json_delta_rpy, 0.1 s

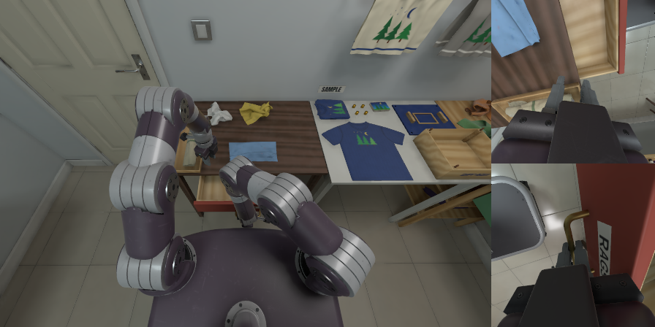R 309 -7 673, 28 0 -96, 96 0 28, 10. L 496 162 904, 1 0 -100, -91 43 -1, 32. Base. Head 0 57. Camera 13 2 1627, 54 0 -84, 0 -100 0

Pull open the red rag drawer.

{"right": {"position": {"x": -2.3, "y": -0.1, "z": 0.0}, "grip": 0.09}}
